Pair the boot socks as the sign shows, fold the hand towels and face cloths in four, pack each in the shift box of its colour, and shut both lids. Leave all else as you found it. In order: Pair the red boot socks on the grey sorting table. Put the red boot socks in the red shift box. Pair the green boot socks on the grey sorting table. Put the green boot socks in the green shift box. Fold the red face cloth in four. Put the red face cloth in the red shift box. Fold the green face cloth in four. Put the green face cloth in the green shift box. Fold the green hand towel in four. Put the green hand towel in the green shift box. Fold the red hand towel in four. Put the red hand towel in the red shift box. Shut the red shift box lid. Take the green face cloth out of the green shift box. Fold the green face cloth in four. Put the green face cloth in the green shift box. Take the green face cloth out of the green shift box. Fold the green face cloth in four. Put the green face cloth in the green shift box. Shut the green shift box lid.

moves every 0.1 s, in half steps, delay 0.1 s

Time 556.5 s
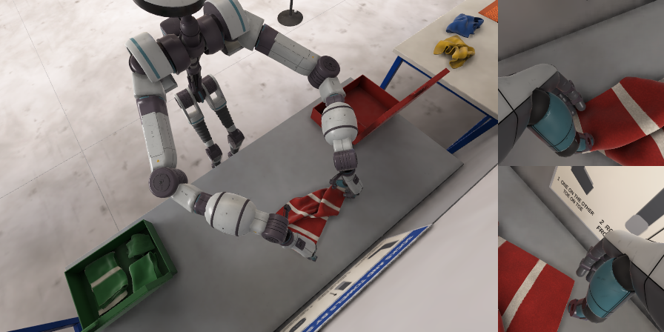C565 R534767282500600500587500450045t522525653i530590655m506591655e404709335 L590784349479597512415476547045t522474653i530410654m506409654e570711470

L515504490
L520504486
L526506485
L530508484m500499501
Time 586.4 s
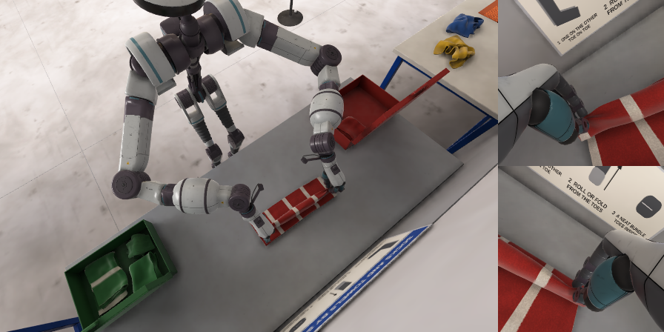C565 R497773300507599492559489420000t520544653i530563655m505563654e362716337 L574773350507599491441511580000t524448651i528426654m506431653e574712490

R493518507485500490500 L503518494487500490500
R495518507485500490500 L503516496485500490500
R495518505485500490500 L502518498485500490500
R495518507487500490500e482516512 L500520500485500490500e496520518
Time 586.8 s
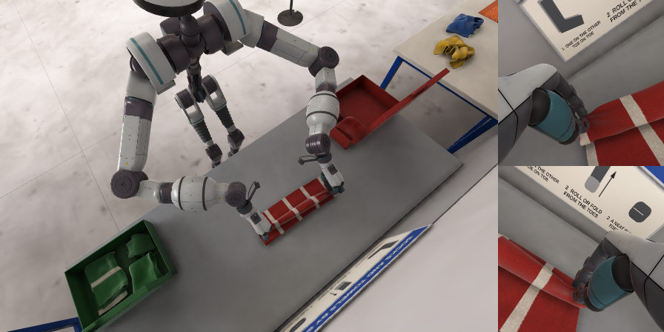C565 R497776301514597481558476422000t520544653i530563655m505563654e357721340 L575776348514597481442523578000t524448651i528426654m506431653e573717493

R495518505487500490500e482516512 L500518502485500490500
R496516503487500490500e484518512 L497516504487500490500
R496516503489500492500 L497516504489500491500
R497512504491500495500 L500512502491500493500
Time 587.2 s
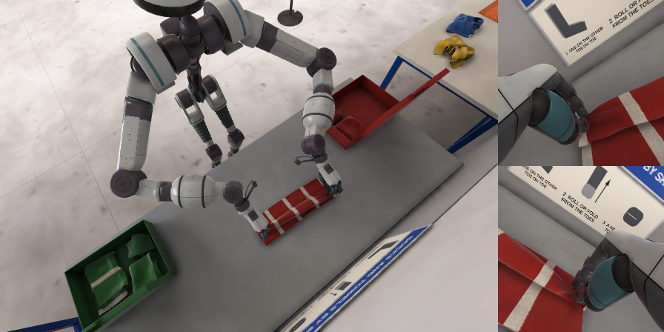C565 R496780301520594473556466424000t520545653i530563655m505563654e354724342 L575780348520594473444534576000t524448651i528426654m506431653e572722496

R499508504493500495500 L500508500495500495500
L500506500
L500502500498500500500
hold
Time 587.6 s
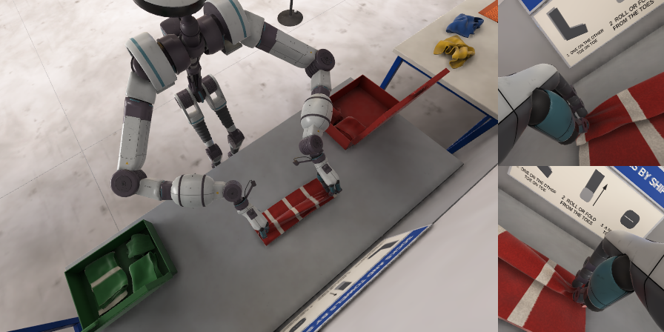C565 R496780302523593470555462426000t520545653i530563655m505563654e353726343 L575781348522593470445537575000t524448651i528426654m506431653e571723497

hold
hold
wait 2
R500498498504500503500t505531488i499479491m502493496 L502498498504500501500t501479491i501518493m500507497
R501494496507500505500t503513494i500496497m501506499 L504494499508500503500t499496497i501505497m500496499
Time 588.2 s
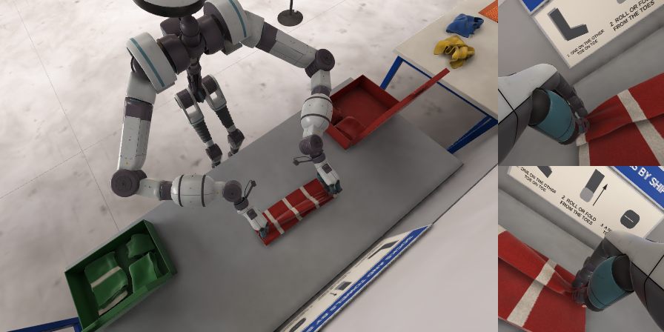C565 R496780302522593471555463425000t520545653i530564655m505563654e353725343 L575781348522593471445537575000t524448651i529426654m506431653e571723497

R503490492509500507500t501487500i500520501m500525502 L504488497509500507500t498519502i501487500m500481501
R505488495513502510500t501474500i500529500m500529500 L502486498513500510500t497531503i500479501m500475501
R504484497515500510500t501472501i500528500m500525500 L500484498515500510500t498533502i500477501m500478501
R504480497515500510500t500483500i500519498m500513499 L500482498515500510500t499519500i500488500m500489500
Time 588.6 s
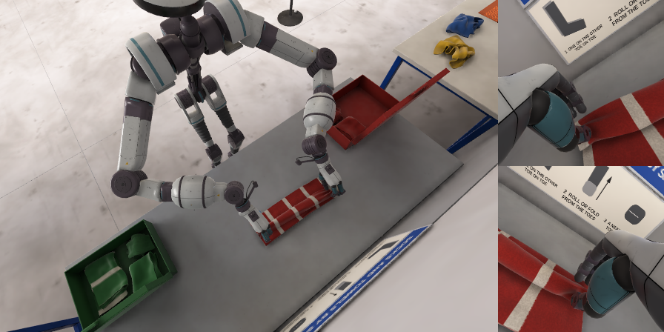C565 R496778301516596479557473422045t521525653i530589655m506591654e356722340 L576778348516596479443527578046t521474654i530408655m506407655e573719494

R504482497515500510500t500495500i500507499m500505500 L498484498515500510500t500506500
R506482497515500510500 L500482498515500510500e509470479
R506482497515500510500t500501500 L500484498515500512500e509470479
R504484497513500512500 L500482498513500512500t500499500
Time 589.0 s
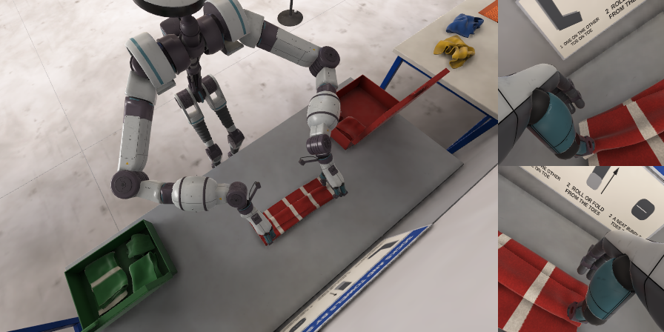C565 R497774301508599489558486420056t521520653i530596654m506596654e361718338 L575775348509599489441514580056t521480653i530404654m506404654e574713489

R506484497513500510500e524476485 L498486498515500510500
R506484497515500510500 L498484498515500510500
R507484495515500510500 L498484498515500510500
R506488497515500510500 L498486498515500510500
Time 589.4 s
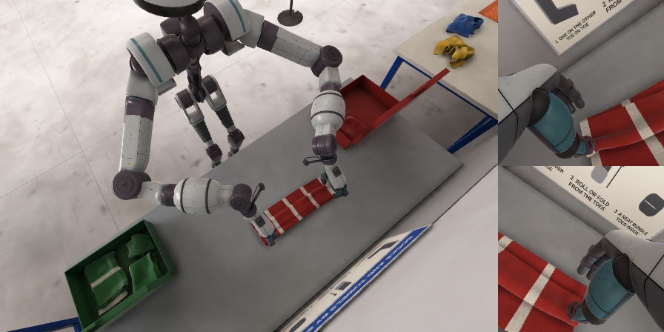C565 R498771300501600499559499419055t522520653i530596654m506596654e366713335 L575772349501600499441501581056t521480653i530404654m506404654e575709485

R506488497513500510500 L498486498513500510500
R506488497511500508500 L498488498511500508500
R504492497507500505500 L498494500507500505500
R504494499505500505500 L498494498505500505500
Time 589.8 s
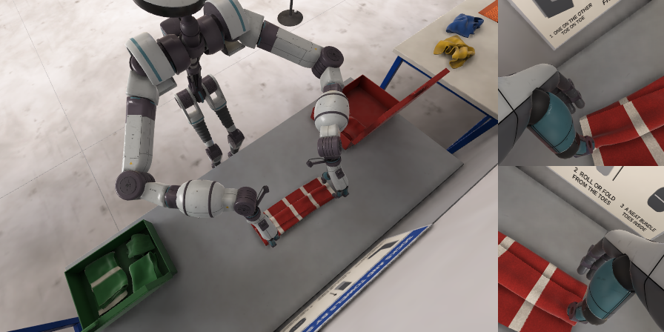C565 R499769300495600507559509420055t522520653i530596654m506596654e370711334 L574770348495600507441491580055t521480653i530404654m506404654e575707481

hold
hold
hold
hold
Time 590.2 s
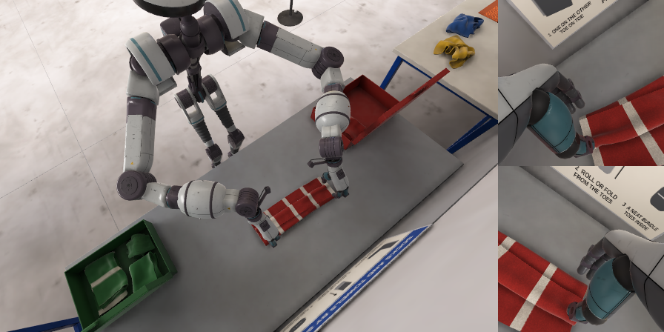C565 R499769300493599508559511420055t522520653i530596654m506596654e372711333 L574769348494599509441490580055t521480653i530404654m506404654e574707480

R504498503 L495500495
R507500505502500500500 L489500491502500500500
R513502510504500503500 L484502484504500503500
R517502510504500503500 L481502479504498503500e491496473
R519502511504500503500 L479502477504498503500e492496471
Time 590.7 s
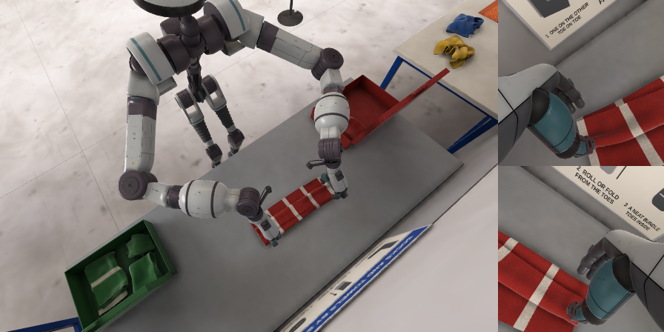C565 R501769302493599510559512420055t522520653i530596654m506596654e374711333 L571769346493599510441488580055t521480653i530404654m506404654e573707476

R517504510504500503500 L479502477504500503500e490498470
R515508512504500503500 L479506479504500503500
R517506512504500503500 L477504479504500503500
R519508513506500503500 L478508481506500503500
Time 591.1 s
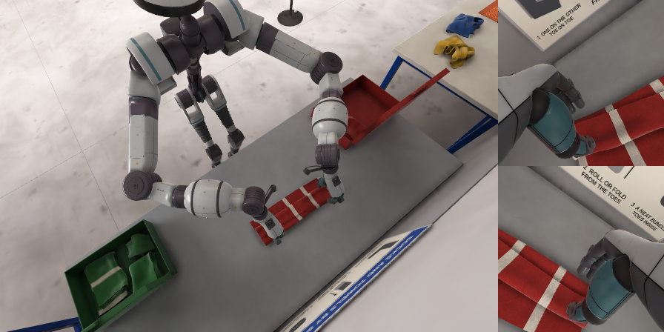C565 R504770304491599513558516420055t522520653i530596654m506596654e379712334 L566770341491599513441484579055t521480653i530404654m506404654e571707469

R517510510505500505500 L479510479505500505500
R515514510505500505500 L481512479505500505500
R515518512505500505500 L480516481505500505500
R511522508507500505500 L486520486507500505500
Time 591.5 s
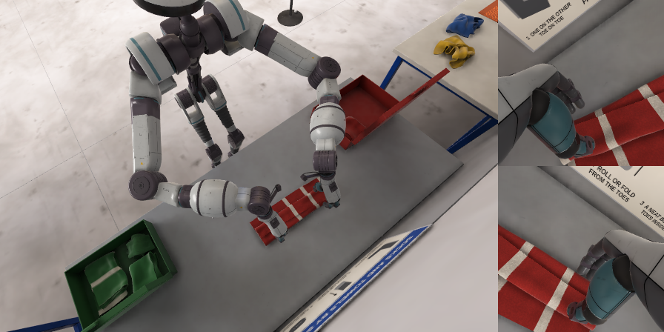C565 R508773307487598517558522421055t522520653i530596654m506596654e384713334 L561773337487598518442478578055t521480653i530404654m506404654e568708463

R507524505507500505500 L489524491507500505500
R501530506e508506501 L492526499
R497530508 L493528505e499508504
R491516511 L490518515
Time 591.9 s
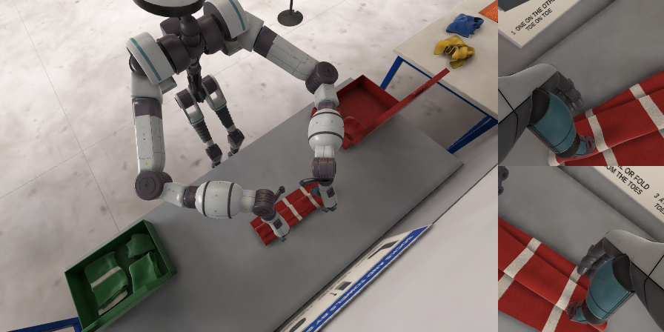C565 R509778308484597521557526422055t522520653i530596654m506596654e387715335 L560778336485597521442474577055t521480653i530404654m506404654e566710460

R487504519 L485506520
R483500524 L482504526
R483502524 L480504526
R485500522 L481502524
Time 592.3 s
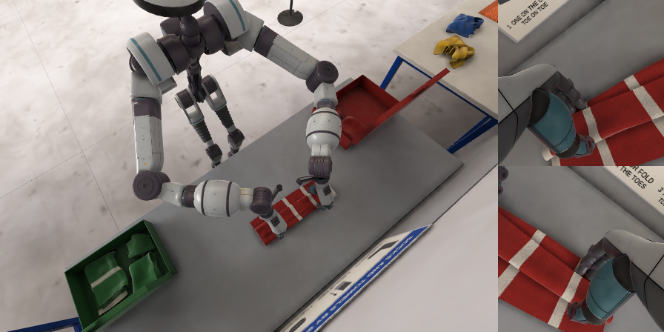C565 R506779312485597520557525422055t522520653i530596654m506596654e382716335 L556780340485597521442474577055t521480653i530404654m506404654e567711464

R483502522 L483502524
R483500522 L482502526
R485500522 L482500526
R485498522 L480500526e508496517
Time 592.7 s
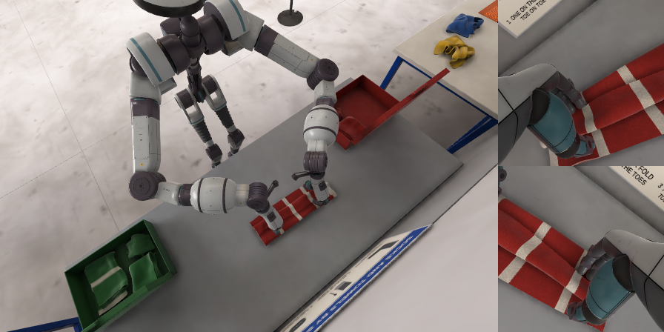C565 R502780317485597520557525422055t522520653i530596654m506596654e378717335 L552780346485597521442475578055t521480653i530404654m506404654e569712469

R483498522 L483500524
R483498522 L483496524
R485500522 L481496524
R485498522 L483494524
